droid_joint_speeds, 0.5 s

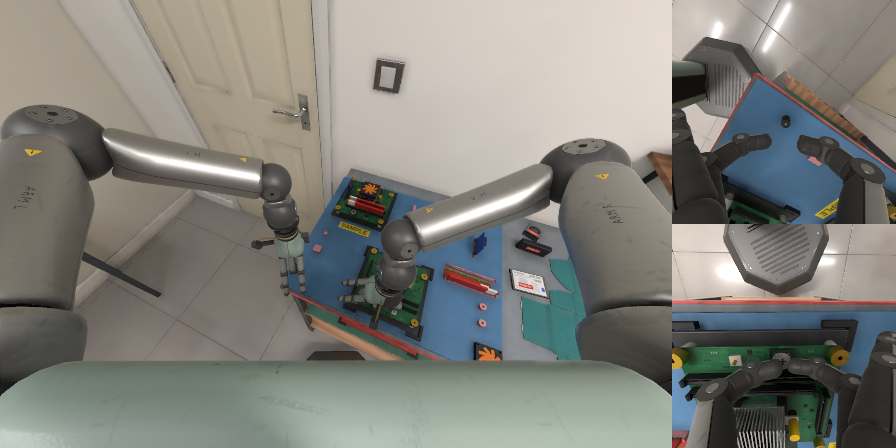R joints 87 28 -119 130 -66 -22 117, 316 -115 38, 1 3 -100, 33 94 3, 4, tips 0 -11 129, 23 100 132, 0 11 131, -23 103 129. L joints 95 27 -118 111 -64 -3 -2, 438 125 67, -4 0 -100, 99 12 -4, 25, tips 0 23 129, 23 -103 129, 0 -20 130, -23 -103 129. Torso joints 774. Base. Head 0 54. Camera 127 0 690, 58 0 -81, 0 -100 0

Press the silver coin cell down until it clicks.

[-0.04, 0.02, 0.00, -0.05, 0.03, -0.01, -0.06, 0.90, 0.000, -0.002, 0.001, 0.000, 0.001, -0.002, 0.000, 0.000, 0.000, 0.000, 0.000, 0.000, 0.00, 0.00, 0.00, -0.02, 0.00, 0.01, -0.01, 0.80, 0.000, 0.000, 0.000, 0.000, 0.000, 0.000, 0.000, 0.000, 0.000, 0.000, 0.000, 0.000, -0.001, 0.000, 0.000, 0.000, 0.00, 0.00]
